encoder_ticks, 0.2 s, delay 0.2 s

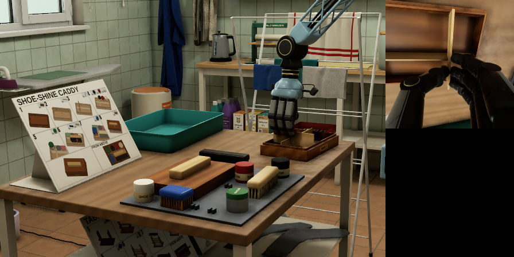R joints 52 39 32 105 -18 45 -100, 637 -269 943, 1 13 -99, 5 99 13, 0, tips 0 -12 175, 30 9 177, 0 9 178, -30 9 177. Torso joints 517. Base. Camera -200 1604 1408, 53 -82 -22, -84 -54 -2
2643,2493,2416,3244,1844,2555,915,0,0,-12,175,30,9,177,0,9,178,-30,9,177,517,0,0,2048

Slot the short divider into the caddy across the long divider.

2641,2493,2414,3250,1843,2549,917,0,0,16,159,30,-7,170,0,-7,170,-30,-5,171,517,0,0,2048
